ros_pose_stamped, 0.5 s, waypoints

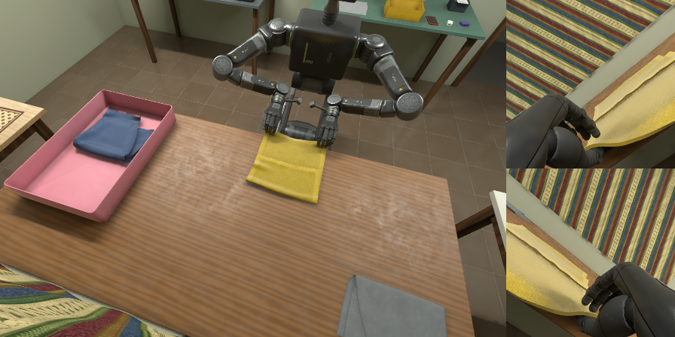R 468 -118 25, 67 0 -74, 74 5 67, 12, tips 16 30 125, 21 58 126, 4 56 126, -12 59 122, -28 90 109. L 473 107 25, 67 -1 -74, -74 6 -67, 14, tips 16 -31 125, 21 -57 126, 4 -62 126, -13 -58 122, -28 -69 110. Base. Camera 1263 17 870, -55 -16 -82, -30 95 2
right_pose: {position: {x: 0.4685, y: -0.1181, z: 0.0253}, orientation: {x: 0.645, y: 0.675, z: 0.247, w: 0.261}}
right_gripper: {position: 0.0115}
right_thumb: {thumb_x: 0.0155, thumb_y: 0.0305, thumb_z: 0.1247}
right_index: {index_x: 0.0208, index_y: 0.0583, index_z: 0.1257}
right_middle: {middle_x: 0.0043, middle_y: 0.0557, middle_z: 0.1258}
right_ring: {ring_x: -0.0122, ring_y: 0.0590, ring_z: 0.1216}
right_little: {little_x: -0.0275, little_y: 0.0902, little_z: 0.1089}
left_pose: {position: {x: 0.4727, y: 0.1070, z: 0.0247}, orientation: {x: -0.640, y: 0.679, z: -0.249, w: 0.259}}
left_gripper: {position: 0.0139}
left_thumb: {thumb_x: 0.0155, thumb_y: -0.0306, thumb_z: 0.1245}
left_index: {index_x: 0.0210, index_y: -0.0568, index_z: 0.1258}
left_middle: {middle_x: 0.0039, middle_y: -0.0623, middle_z: 0.1256}
left_ring: {ring_x: -0.0128, ring_y: -0.0584, ring_z: 0.1217}
left_little: {little_x: -0.0277, little_y: -0.0687, little_z: 0.1096}
base: {forward: 0.0000, left: 0.0000, turn_left: 0.000}

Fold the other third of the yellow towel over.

right_pose: {position: {x: 0.4655, y: -0.1187, z: 0.0215}, orientation: {x: 0.645, y: 0.675, z: 0.247, w: 0.261}}
right_gripper: {position: 0.0000}
right_thumb: {thumb_x: 0.0149, thumb_y: 0.0396, thumb_z: 0.1238}
right_index: {index_x: 0.0209, index_y: 0.0462, index_z: 0.1241}
right_middle: {middle_x: 0.0043, middle_y: 0.0461, middle_z: 0.1249}
right_ring: {ring_x: -0.0122, ring_y: 0.0494, ring_z: 0.1218}
right_little: {little_x: -0.0273, little_y: 0.0904, little_z: 0.1089}
left_pose: {position: {x: 0.4694, y: 0.1071, z: 0.0221}, orientation: {x: -0.640, y: 0.679, z: -0.249, w: 0.259}}
left_gripper: {position: 0.0000}
left_thumb: {thumb_x: 0.0149, thumb_y: -0.0408, thumb_z: 0.1247}
left_index: {index_x: 0.0211, index_y: -0.0465, index_z: 0.1242}
left_middle: {middle_x: 0.0039, middle_y: -0.0512, middle_z: 0.1255}
left_ring: {ring_x: -0.0129, ring_y: -0.0478, ring_z: 0.1218}
left_little: {little_x: -0.0279, little_y: -0.0572, little_z: 0.1096}
base: {forward: 0.0002, left: 0.0000, turn_left: 0.000}
